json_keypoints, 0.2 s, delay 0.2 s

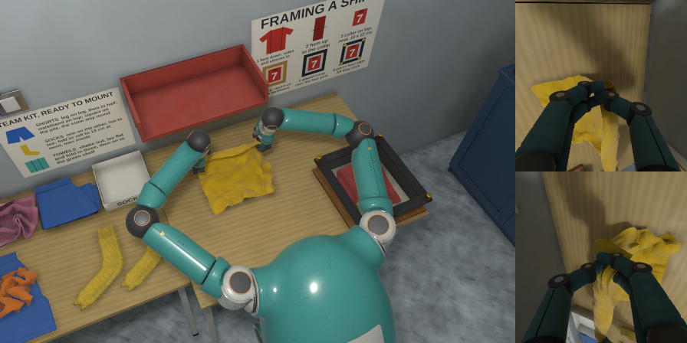R 618 -71 162, 37 1 -93, -93 -2 -37, 0, tips 0 -2 142, 12 2 144, -12 6 146. L 619 175 161, 37 0 -93, 91 -18 36, 0, tips 0 -1 141, 12 -3 144, -12 -3 144. Base. Camera -378 395 1491, 53 -25 -81, -41 -91 1
{"right": {"points": [573.7, -72.8, 273.5, 627.5, -71.2, 165.8, 608.9, -71.6, 158.4], "thumb": [0.0, -2.2, 141.6], "index": [11.5, 1.7, 143.5], "middle": [-11.5, 6.2, 145.5]}, "left": {"points": [574.4, 175.2, 272.1, 627.9, 173.5, 164.3, 609.6, 177.1, 157.0], "thumb": [0.0, -1.1, 141.0], "index": [11.5, -3.4, 144.3], "middle": [-11.5, -2.7, 144.4]}, "base": [0.0, 0.0, 0.000]}

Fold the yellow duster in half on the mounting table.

{"right": {"points": [581.6, -73.9, 270.3, 635.1, -71.7, 162.5, 616.5, -72.1, 155.1], "thumb": [0.0, 13.4, 132.2], "index": [11.5, -10.1, 137.4], "middle": [-11.5, -10.4, 137.3]}, "left": {"points": [582.7, 174.4, 268.2, 635.9, 173.3, 160.2, 617.6, 176.9, 153.0], "thumb": [0.0, -15.1, 132.1], "index": [11.5, 9.8, 137.3], "middle": [-11.5, 10.8, 137.2]}}
